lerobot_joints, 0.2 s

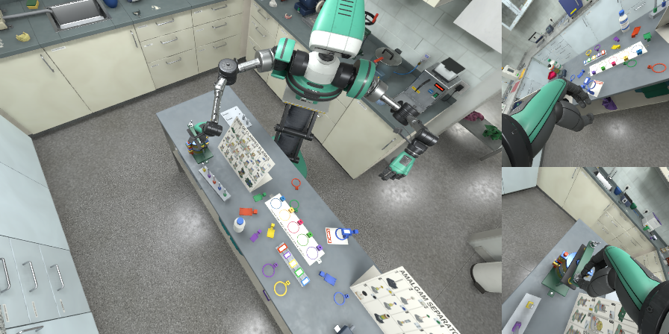R joints 92 54 -94 66 67 -113 135, 493 -488 201, 0 1 -100, -61 -80 -1, 0, tips 14 35 124, 17 55 124, 7 45 63, -10 43 57, -22 41 52. L joints 30 72 -1 103 84 -83 -7, 467 401 322, 0 0 -100, -92 39 0, 18, tips 15 -31 124, 23 -64 125, 6 -63 125, -10 -40 66, -22 -39 59. Torso joints 337. Base. Camera 1100 -163 1214, -46 -3 -88, -27 96 10
{"right_j1.pos": 92.0, "right_j2.pos": 53.6, "right_j3.pos": -94.4, "right_j4.pos": 66.1, "right_j5.pos": 67.1, "right_j6.pos": -113.2, "right_j7.pos": 135.4, "right_grip.pos": 0, "right_thumb_x.pos": 14.2, "right_thumb_y.pos": 34.9, "right_thumb_z.pos": 123.5, "right_index_x.pos": 16.6, "right_index_y.pos": 55.4, "right_index_z.pos": 123.6, "right_middle_x.pos": 6.7, "right_middle_y.pos": 45.1, "right_middle_z.pos": 63.5, "right_ring_x.pos": -9.8, "right_ring_y.pos": 42.5, "right_ring_z.pos": 56.6, "right_little_x.pos": -21.7, "right_little_y.pos": 41.3, "right_little_z.pos": 51.5, "left_j1.pos": 30.4, "left_j2.pos": 71.7, "left_j3.pos": -1.3, "left_j4.pos": 102.6, "left_j5.pos": 83.6, "left_j6.pos": -83.3, "left_j7.pos": -7.5, "left_grip.pos": 19, "left_thumb_x.pos": 15.1, "left_thumb_y.pos": -30.6, "left_thumb_z.pos": 124.1, "left_index_x.pos": 23.3, "left_index_y.pos": -63.7, "left_index_z.pos": 125.5, "left_middle_x.pos": 6.4, "left_middle_y.pos": -63.3, "left_middle_z.pos": 125.2, "left_ring_x.pos": -9.7, "left_ring_y.pos": -40.2, "left_ring_z.pos": 66.1, "left_little_x.pos": -21.5, "left_little_y.pos": -38.9, "left_little_z.pos": 59.3, "t1.pos": 337.3, "forward.pos": 0.0, "left.pos": 0.0, "turn_left.pos": 0.0}

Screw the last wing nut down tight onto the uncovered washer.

{"right_j1.pos": 93.6, "right_j2.pos": 55.8, "right_j3.pos": -94.5, "right_j4.pos": 70.5, "right_j5.pos": 65.2, "right_j6.pos": -113.2, "right_j7.pos": 131.1, "right_grip.pos": 5, "right_thumb_x.pos": 13.7, "right_thumb_y.pos": 31.3, "right_thumb_z.pos": 123.6, "right_index_x.pos": 15.6, "right_index_y.pos": 59.5, "right_index_z.pos": 124.1, "right_middle_x.pos": 6.7, "right_middle_y.pos": 45.1, "right_middle_z.pos": 63.3, "right_ring_x.pos": -9.9, "right_ring_y.pos": 42.7, "right_ring_z.pos": 56.4, "right_little_x.pos": -21.3, "right_little_y.pos": 41.3, "right_little_z.pos": 51.4, "left_j1.pos": 30.1, "left_j2.pos": 71.9, "left_j3.pos": -0.9, "left_j4.pos": 102.7, "left_j5.pos": 83.7, "left_j6.pos": -83.3, "left_j7.pos": -7.5, "left_grip.pos": 19, "left_thumb_x.pos": 15.1, "left_thumb_y.pos": -29.9, "left_thumb_z.pos": 124.2, "left_index_x.pos": 23.7, "left_index_y.pos": -64.0, "left_index_z.pos": 125.5, "left_middle_x.pos": 6.4, "left_middle_y.pos": -63.3, "left_middle_z.pos": 125.2, "left_ring_x.pos": -9.8, "left_ring_y.pos": -40.3, "left_ring_z.pos": 65.9, "left_little_x.pos": -21.1, "left_little_y.pos": -39.2, "left_little_z.pos": 59.4, "t1.pos": 337.2, "forward.pos": 0.0, "left.pos": 0.0, "turn_left.pos": 0.0}
